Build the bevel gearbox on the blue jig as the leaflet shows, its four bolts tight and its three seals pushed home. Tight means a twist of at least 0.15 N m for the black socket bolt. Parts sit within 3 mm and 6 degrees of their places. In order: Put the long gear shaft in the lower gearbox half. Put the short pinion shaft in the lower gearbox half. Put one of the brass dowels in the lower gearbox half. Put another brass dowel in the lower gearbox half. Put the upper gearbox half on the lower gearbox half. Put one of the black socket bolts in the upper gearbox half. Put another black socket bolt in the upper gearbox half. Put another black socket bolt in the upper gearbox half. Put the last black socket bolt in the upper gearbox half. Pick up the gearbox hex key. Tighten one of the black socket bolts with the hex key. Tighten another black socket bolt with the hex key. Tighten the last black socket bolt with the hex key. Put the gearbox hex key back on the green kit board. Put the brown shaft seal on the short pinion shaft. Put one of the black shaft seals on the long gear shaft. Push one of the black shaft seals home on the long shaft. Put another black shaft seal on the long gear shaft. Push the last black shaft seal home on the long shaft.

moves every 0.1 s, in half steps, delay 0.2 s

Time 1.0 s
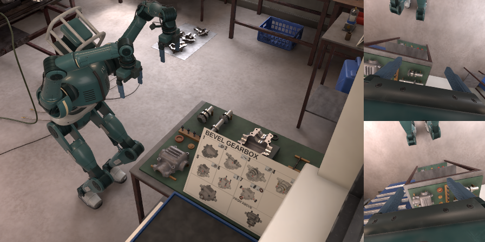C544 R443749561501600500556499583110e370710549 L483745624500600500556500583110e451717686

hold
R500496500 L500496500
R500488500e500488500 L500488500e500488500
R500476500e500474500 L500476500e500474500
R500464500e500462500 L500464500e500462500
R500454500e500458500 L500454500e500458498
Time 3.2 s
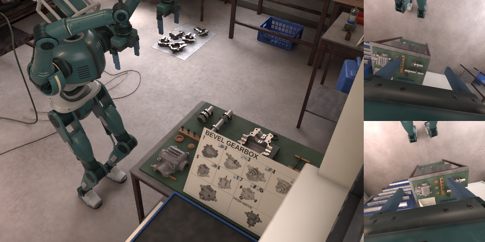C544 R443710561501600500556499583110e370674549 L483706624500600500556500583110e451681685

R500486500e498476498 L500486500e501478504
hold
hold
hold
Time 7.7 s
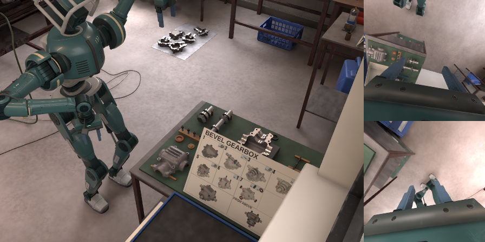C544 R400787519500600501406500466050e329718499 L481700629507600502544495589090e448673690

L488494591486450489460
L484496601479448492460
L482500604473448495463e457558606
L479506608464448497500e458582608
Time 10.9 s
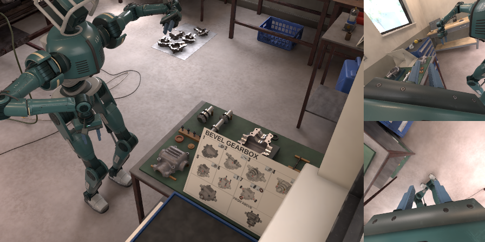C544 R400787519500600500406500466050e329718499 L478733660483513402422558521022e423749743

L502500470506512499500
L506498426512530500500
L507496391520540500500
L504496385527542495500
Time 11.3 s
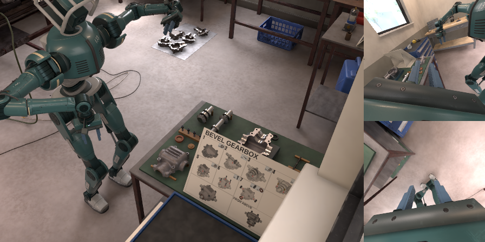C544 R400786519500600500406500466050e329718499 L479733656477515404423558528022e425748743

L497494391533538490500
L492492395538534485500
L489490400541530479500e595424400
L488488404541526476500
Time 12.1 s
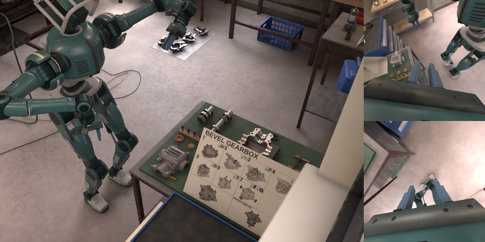C544 R400787519500600500406500466050e329718499 L477729612449567446460538584022e470717709

L479484422543510456500e490408374
L474482426542508451500e474414373
L471478427539506448500e458418373
L470478427537504446500e441424372
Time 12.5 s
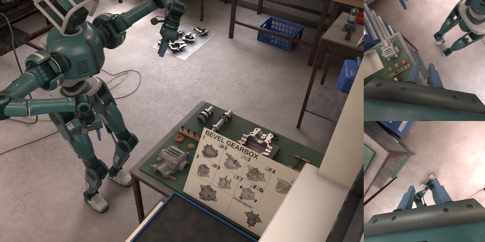C544 R400787519500600500406500466050e329718499 L473726596469592476477517596022e473698682

L477482449527502458500
L489492475512500480500
hold
hold
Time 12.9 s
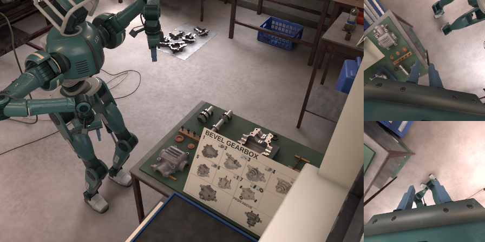C544 R400787519500600501406501466050e329718499 L467722583500600500482500598022e463683657

hold
hold
B500502499
B501504498
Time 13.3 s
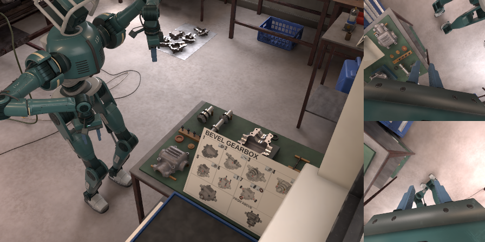C544 R400787519500600500406500466050e329718499 L468722583500600500482500598022e462683656

L500500502 B501506498
B501508497
B502510496
B502512496
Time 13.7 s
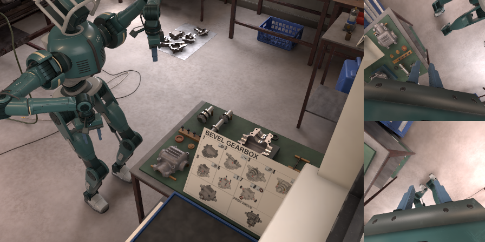C544 R401787520500600501406500466050e329718500 L469722584500600500483500598022e463683657

B502514495
B503516494
B503518493
B503519493
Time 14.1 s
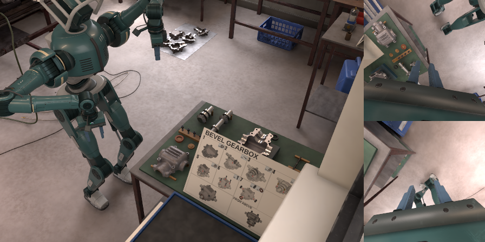C544 R403787524500600501405500467050e331718504 L472722586500600500484501599022e467683660

B504521492
B504523492
B504525491
B504526490
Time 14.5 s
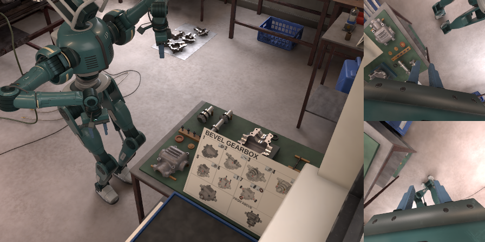C544 R407787529500600500405501470050e334718511 L477722590500600499486501599022e473683663

B505528489
B505529489
B506531489
B506532488
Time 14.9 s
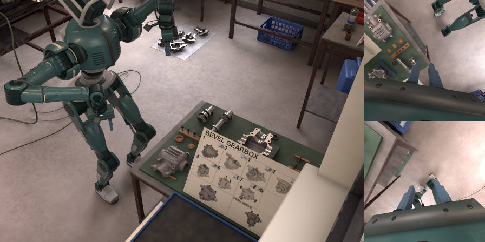C544 R412787536500600500404501472050e339718520 L483722595500600500489500599022e482683668

B506533488
B506534487
B506535487
B506537486
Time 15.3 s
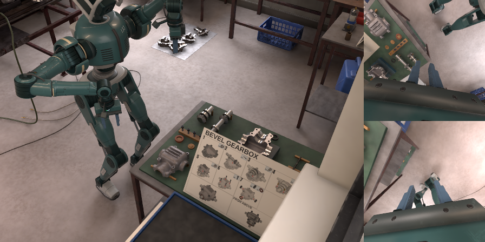C544 R418787544500600500403500476050e344718530 L492722600500600500493500600022e493683674

B507538486
B507539485
B507539485
B507539485
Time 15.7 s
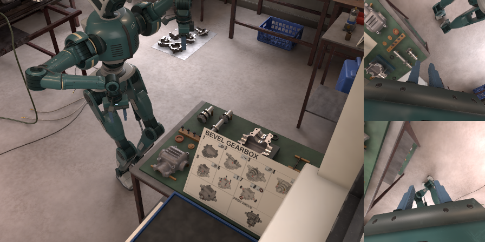C544 R426787553500600500402500480050e351718542 L502722607500600499497501600022e506683680

B507541485
B507541485
B508541485
B508542484
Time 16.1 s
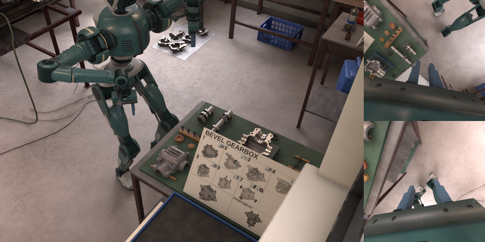C544 R434787563500600500401500484050e359718555 L513722613500600500501500600022e520683685

B507542484
B507542484
B508542485
B508542485
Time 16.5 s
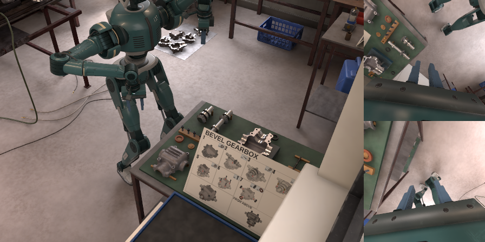C544 R444787572500600500401500489050e369718568 L524722619500600500506500600022e535683691

B507542484
B507541484
B507541484
B508541485
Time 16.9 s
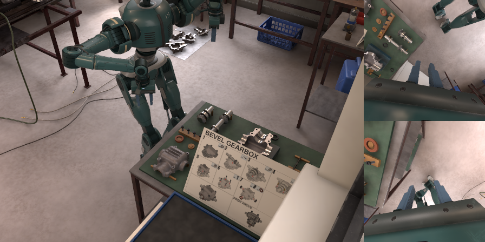C544 R454787581500600500400500493050e379718581 L536722624500600500510500599022e550683696

R500500500500500502500 B507540485
R500500500 B507540486
B507539486
B507538486
